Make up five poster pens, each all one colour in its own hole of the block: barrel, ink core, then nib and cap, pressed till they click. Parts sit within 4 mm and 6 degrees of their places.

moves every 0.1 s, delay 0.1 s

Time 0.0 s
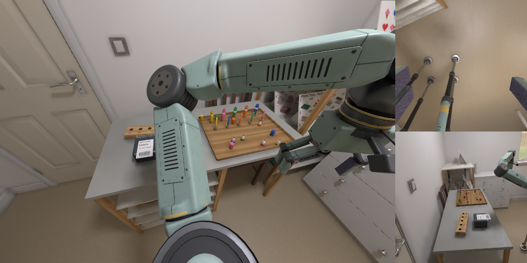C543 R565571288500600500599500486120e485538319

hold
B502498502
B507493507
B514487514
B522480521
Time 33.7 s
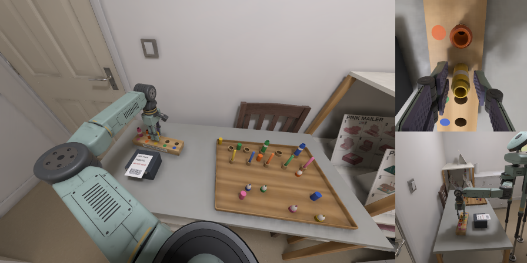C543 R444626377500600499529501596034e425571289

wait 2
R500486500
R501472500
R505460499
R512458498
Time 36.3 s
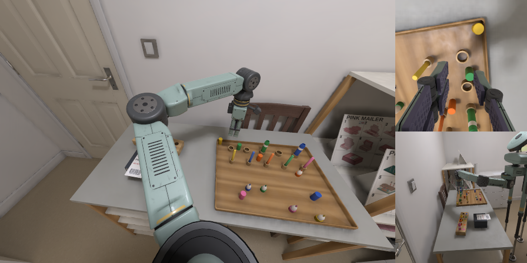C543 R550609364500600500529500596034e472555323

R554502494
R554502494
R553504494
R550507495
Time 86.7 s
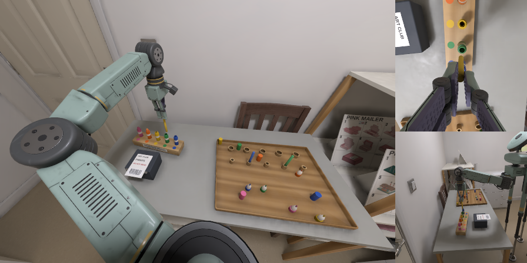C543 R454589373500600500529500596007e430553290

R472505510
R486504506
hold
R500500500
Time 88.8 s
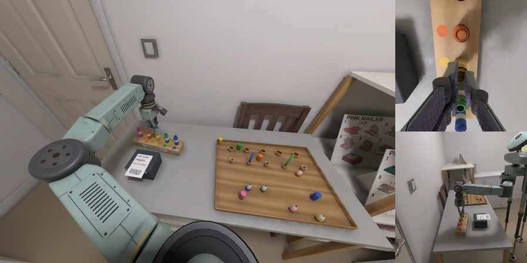C543 R444617377500600500529500596007e425567289

hold
hold
hold
hold
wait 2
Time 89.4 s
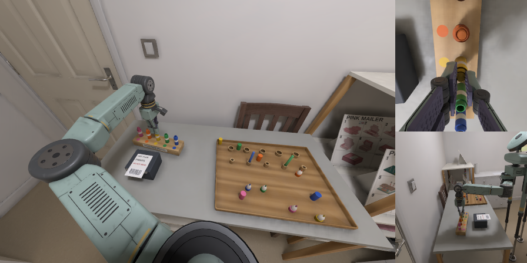C543 R444618377500600500529500596018e425567289

hold
hold
hold
R502487499
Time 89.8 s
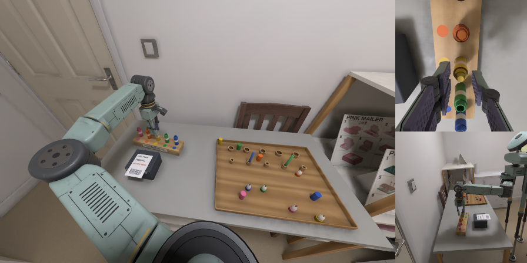C543 R444618377500600500529500596028e425567289

R507474498
R523472494
R540477491
R549486488
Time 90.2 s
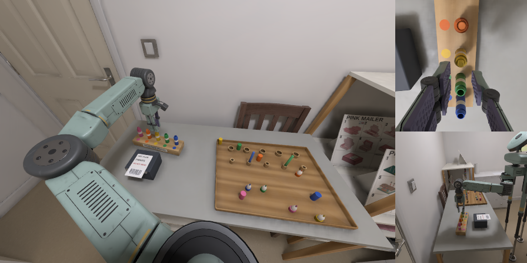C543 R450608375500600500529500596028e427562290

R553492487
R552498487
R553500487
R553501487
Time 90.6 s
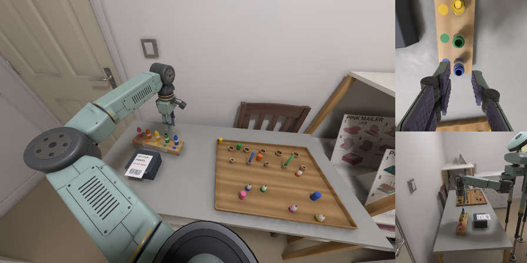C543 R472605370499600500529500596028e430559293

R554502487
R552502487
R553501487
R553501487
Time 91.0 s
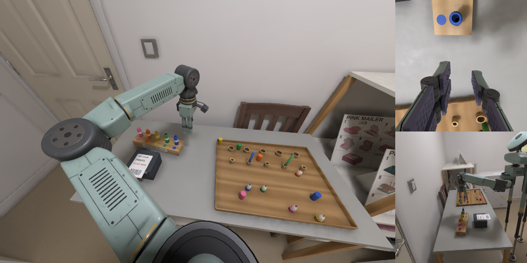C543 R495606364499600500529500596028e435557299

R554501487
R552502487
R551501487500500499500
R553501487
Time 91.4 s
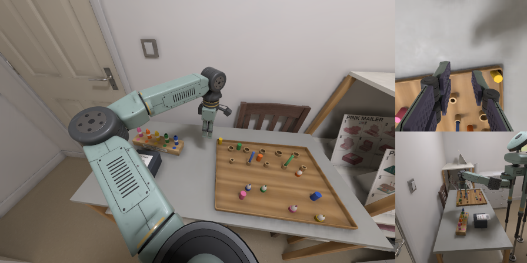C543 R518606358499600500529500596028e446555308

R553501488
R553502487
R553501487
R553501487
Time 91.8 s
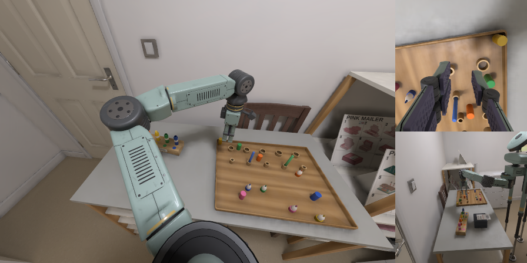C543 R540607352500600500529500596028e460553317

R553501487
R554501487
R553501487
R551501487
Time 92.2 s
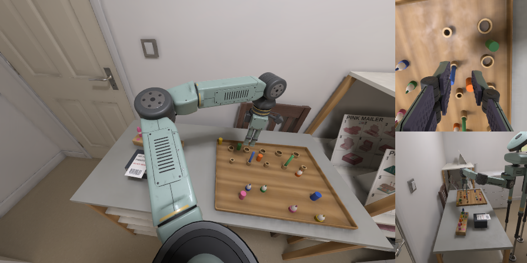C543 R563607347499600500529500596028e479551324

R552501487
R552502487
R554503487
R553504487
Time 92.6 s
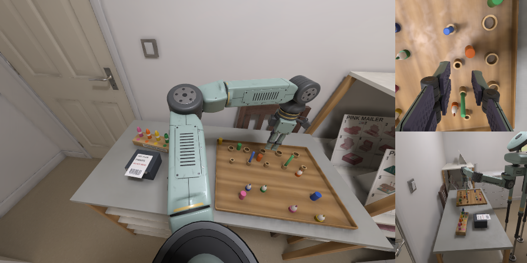C543 R585608341500600500529500596028e499552327

R550507488
R539510490
R526512493
R511508498
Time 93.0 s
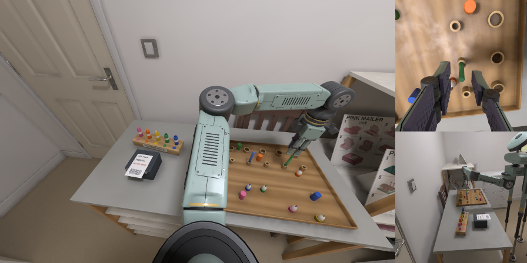C543 R604611336499600500529500596028e516554327

R503503500
hold
R500500500
R500501500
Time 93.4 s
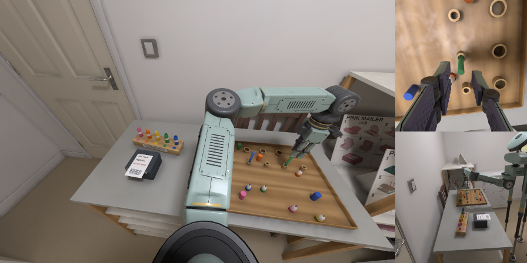C543 R606613336500600500529500596028e516555327

R501506500
R501511499500500500488
R501514499
R500513500
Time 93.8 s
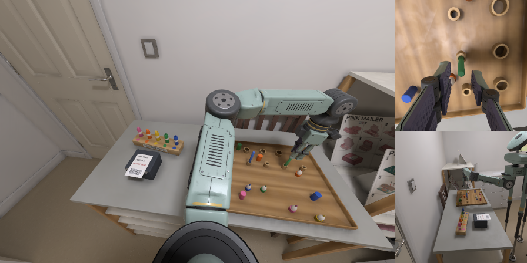C543 R606617335500600500529500596023e516556327

R500509500
hold
hold
R499499500500500500492
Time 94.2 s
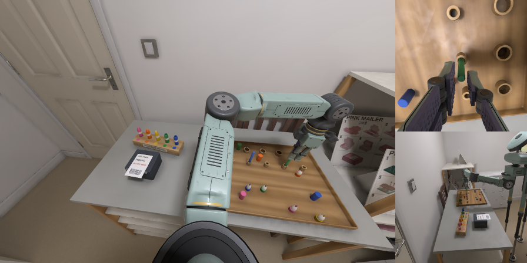C543 R607619335500600500529500596016e516557327

hold
R500500500
hold
R500500500500500500497
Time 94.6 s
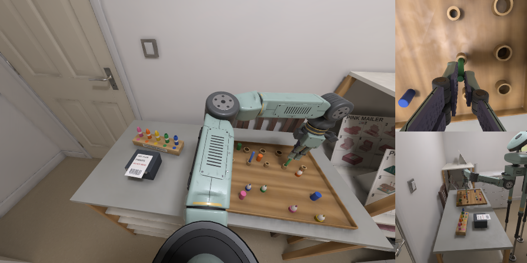C543 R606619335500600500529500596008e516557327

hold
hold
hold
R500487500
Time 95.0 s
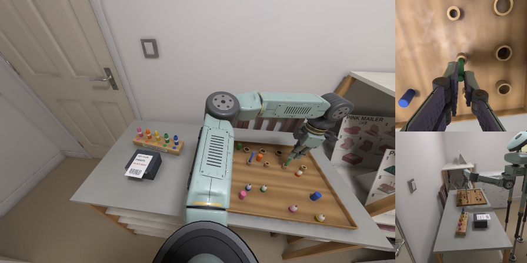C543 R606619335500600500529500596007e516557327

R500472500
R496459501
R489453503
R476455506
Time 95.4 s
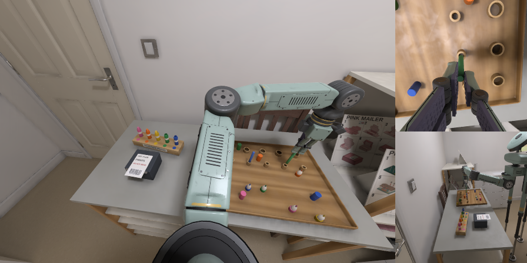C543 R604603336500600500529500596007e515550325

R466463508
R458474510
R452482512
R448491513
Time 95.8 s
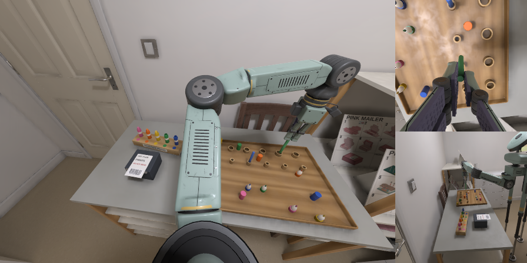C543 R587591340501600501529499596007e499544324

R448497513
R448499513
R448499512
R447499513
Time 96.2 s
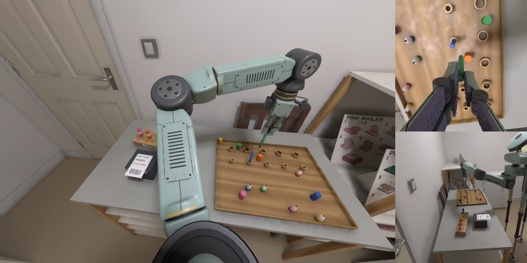C543 R565590346501600501529499596007e479545321

R448499513
R449499512
R448499513
R448499513
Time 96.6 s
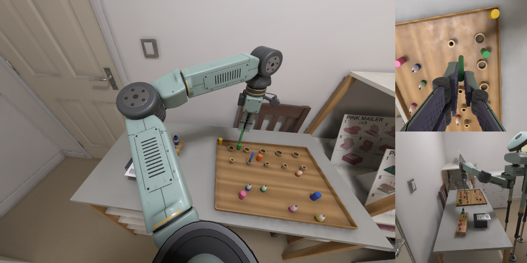C543 R542589351501600500529500596007e461547315

R449499513
R447499513
R447499512
R447499512
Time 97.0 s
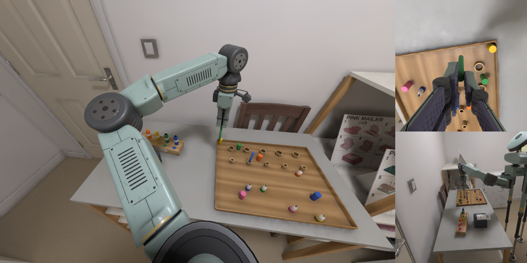C543 R520589357501600500529500596007e447550308

R448499513
R448499513
R447499513
R449499513
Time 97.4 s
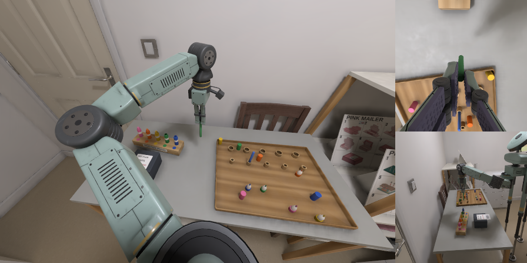C543 R498588362501600500529500596007e438553300

R449499513e487491480
R448499513e489489480
R447499512e490496485
R447501512
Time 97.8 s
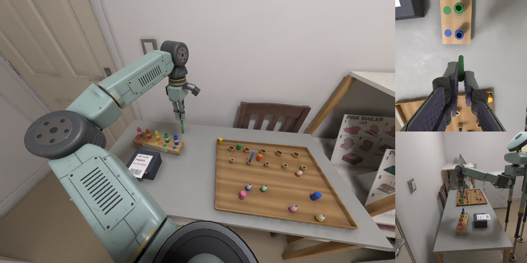C543 R475588368500600500529500596007e432552293

R450503512
R460505510
R473507507
R487505504
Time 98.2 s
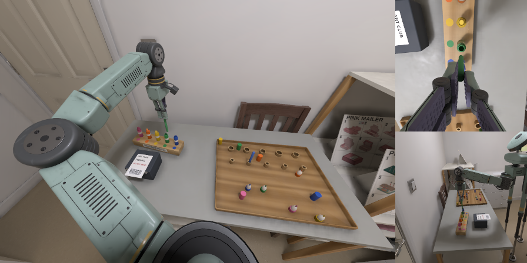C543 R458590372501600500529500596007e430554290

R496502501
R500500500
hold
R500501500
R501507501
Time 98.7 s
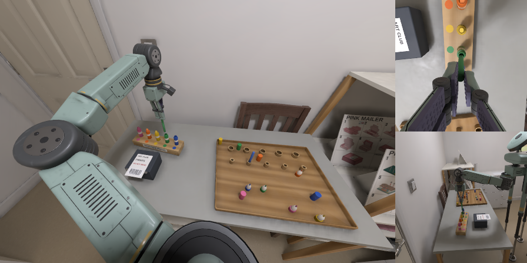C543 R457591373500600500529500596007e430554290

R502513501499500501500
R502516501
R501516500
R500526500
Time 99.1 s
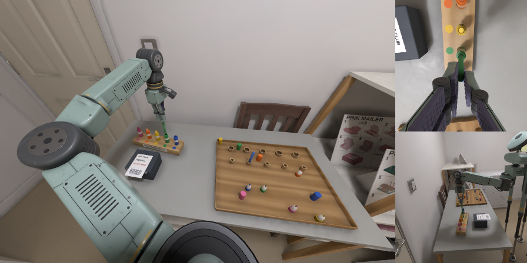C543 R458596373499600499529501596007e429557291

R500538500
R500544500
R500542500
R500528500
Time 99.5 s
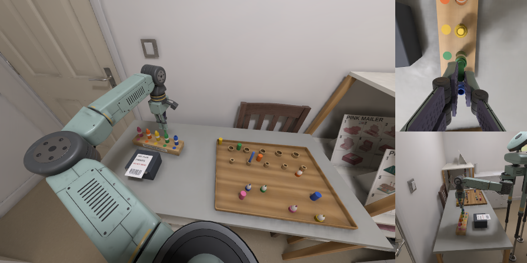C543 R458612373499600499529501596007e426565290

R500514500
hold
hold
hold
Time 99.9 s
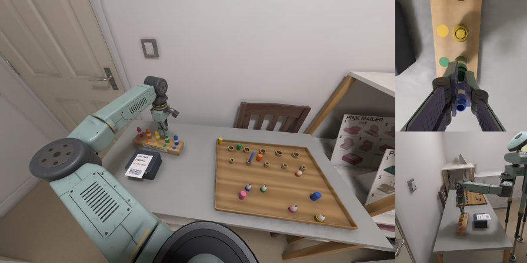C543 R458618373499600499529501596007e426567290

R500500500500500500520
hold
hold
hold
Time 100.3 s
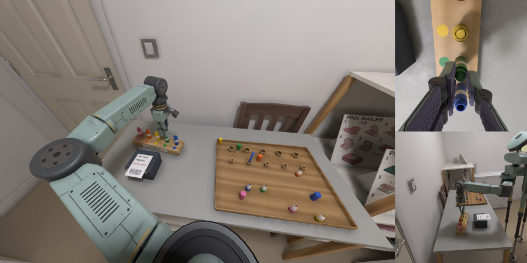C543 R458618373499600499529501596023e426567290

hold
hold
hold
hold
R503487499
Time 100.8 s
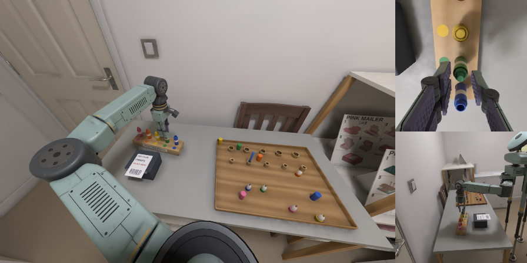C543 R458618373499600499529501596027e426567290

R508474497
R524472493
R540477489
R550487486
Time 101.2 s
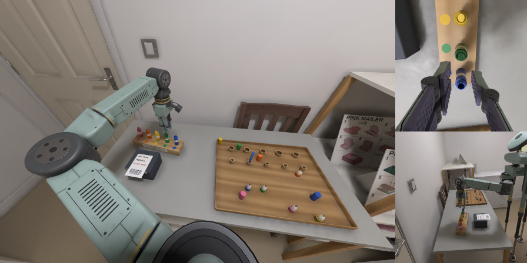C543 R467607370499600500529501596027e428561291

R551494485500500499500
R553499485
R552501485
R554502484
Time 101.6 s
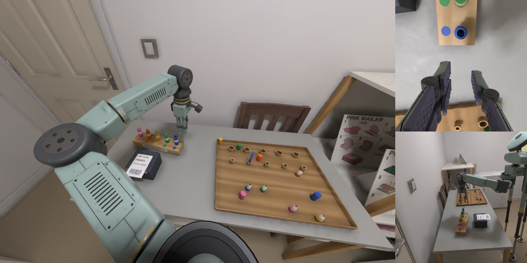C543 R489606364499600500529500596027e432559296

R554502484
R554502485
R553502485
R552502485
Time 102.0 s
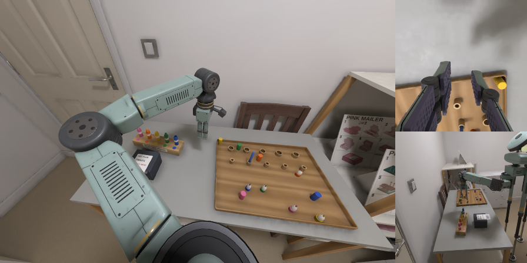C543 R512607357499600500529500596027e440557304

R552502485
R553502485
R553502484
R554502484
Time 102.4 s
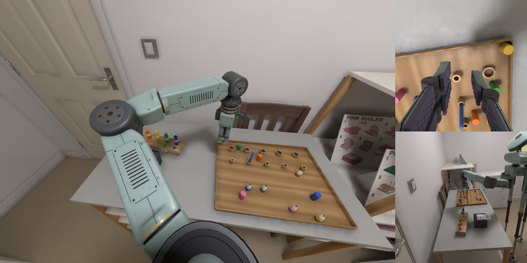C543 R535608350499600500529501596027e453554313

R552503485
R553505485
R550507486501500499500
R539510488
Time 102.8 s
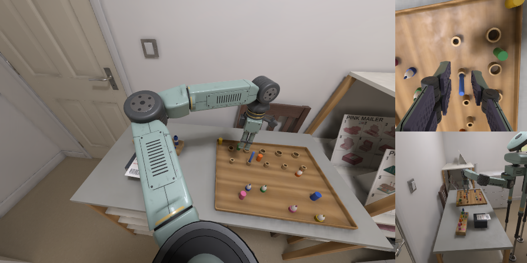C543 R557610343500600500529500596027e470553321

R526512492
R512509497
hold
R500500500
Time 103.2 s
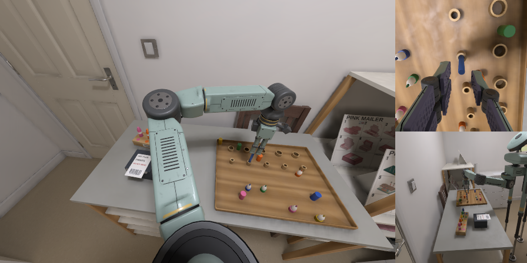C543 R564613341500600500529500596027e475554324

hold
R500501500
R500506500
R500511500500500500488
R500514500
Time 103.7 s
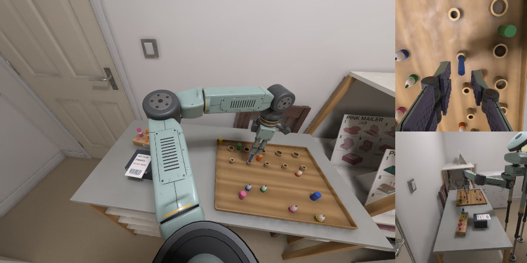C543 R564616341500600500529500596027e475555324

R501513500
R500508500
hold
hold
